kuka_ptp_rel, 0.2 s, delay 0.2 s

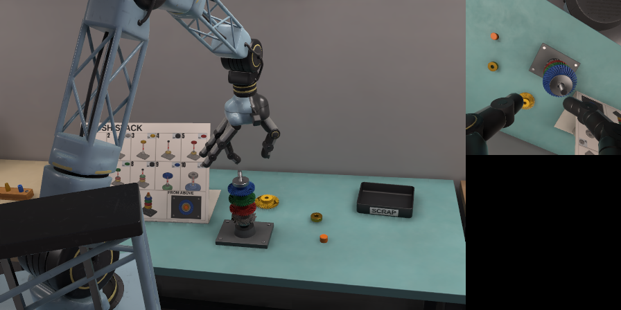R joints 49 25 9 106 -6 48 -129, 525 -423 261, 1 -2 -100, -2 100 -2, 55, tips 0 -40 176, 30 124 157, 0 38 178, -30 123 159. Torso joints 553. Camera -808 -191 975, 88 -12 -47, -18 -98 -8

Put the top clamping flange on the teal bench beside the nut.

PTP_REL {A1 -0.40, A2 1.66, A3 -0.18, A4 1.25, A5 -0.56, A6 -2.89, A7 0.74}
GRIP(55.5)
